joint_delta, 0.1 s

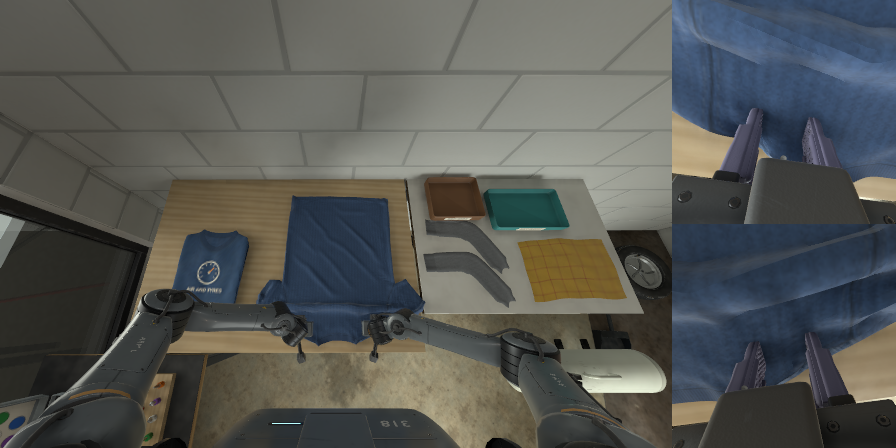R joints 16 33 -87 86 -28 -50 110, 168 -140 15, 0 0 -100, 0 -100 0, 40. L joints 35 26 -116 85 -30 -43 136, 167 130 15, 0 0 -100, 0 -100 0, 40. Torso joints 785. Base. Head 0 69. Camera 216 0 1012, 36 0 -93, 0 -100 0

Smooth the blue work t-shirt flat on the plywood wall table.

R497501496502508498498500 L495503495505509495497500 B500500500
